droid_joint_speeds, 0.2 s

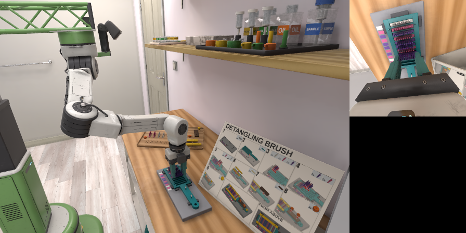R joints 98 75 -114 112 66 -75 108, 646 -334 61, 0 0 -100, 100 5 0, 38. Torso joints 535. Base. Camera 412 -997 620, 30 87 -38, 94 -34 -4

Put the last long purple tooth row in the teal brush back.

[-0.01, -0.06, -0.04, -0.06, -0.05, 0.03, 0.00, 0.65, 0.000, 0.000, 0.000, 0.00]
